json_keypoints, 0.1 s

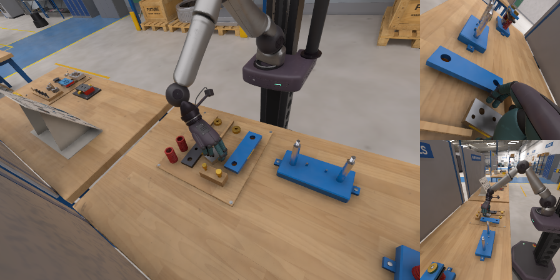R 584 26 26, 0 1 -100, 27 96 2, 62, tips 15 7 124, 24 85 125, 6 84 125, -10 40 66, -22 39 58. Base. Camera 905 339 575, -48 -48 -73, -56 81 -17
{"arm": {"points": [583.3, 24.2, 146.0, 572.7, -13.3, 25.4, 594.5, 65.4, 26.6], "thumb": [15.3, 7.5, 124.4], "index": [23.7, 84.8, 125.4], "middle": [6.2, 83.7, 125.1], "ring": [-9.9, 40.5, 65.7], "little": [-21.7, 39.2, 57.6]}, "base": [0.0, 0.0, 0.000]}

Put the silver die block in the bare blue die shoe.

{"arm": {"points": [583.5, 23.9, 158.2, 573.4, -12.2, 37.6, 594.4, 63.4, 38.8], "thumb": [15.3, 10.5, 124.4], "index": [23.9, 83.8, 124.6], "middle": [6.2, 84.3, 125.8], "ring": [-10.0, 40.5, 65.2], "little": [-21.7, 39.2, 59.6]}, "base": [-0.2, -0.1, 0.000]}
